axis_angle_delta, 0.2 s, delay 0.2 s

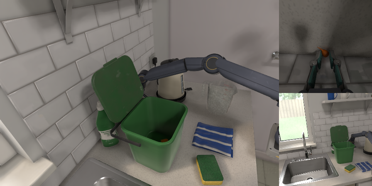R 789 125 932, 41 17 -90, -38 93 0, 20. Camera 259 586 1477, 58 -61 -54, -76 -64 -10

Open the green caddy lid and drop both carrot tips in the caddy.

position: -2.0 -0.8 4.4; rotation: -0.56 0.27 0.79 4.2; gripper: 1.4
